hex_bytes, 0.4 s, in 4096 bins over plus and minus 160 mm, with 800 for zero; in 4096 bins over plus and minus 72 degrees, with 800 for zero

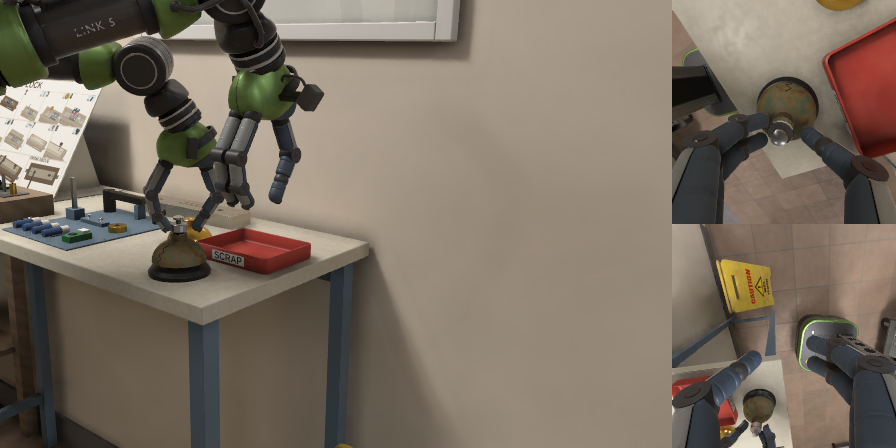R -86 142 713, -4 100 -6, -58 -7 -81, 45, tips 0 -31 146, 12 30 146, -12 30 146. L -230 232 918, -10 99 -4, 92 11 39, 32, tips 0 25 145, 12 -24 146, -12 -24 147. Base. Camera 1196, 1 24 97, 100 -4 0

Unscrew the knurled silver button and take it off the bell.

800800800800800800A3C8008008008008008008008008008057F87FD7F68077EDD2B8007C6801800823801800836801800800800
